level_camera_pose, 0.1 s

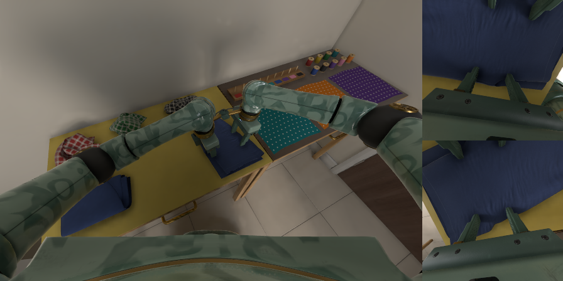R 108 528 350, -13 99 -6, -44 0 90, 59. L -7 528 301, 12 99 7, 44 1 -90, 60. Base. Head 0 58. Camera 1306, 0 85 53, 100 0 0
R527632338487599494456500590059 L498632325512599507544501410060 B500500500 E500500

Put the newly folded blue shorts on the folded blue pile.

R527633338487599494456500590055 L498633325512599507544501410055
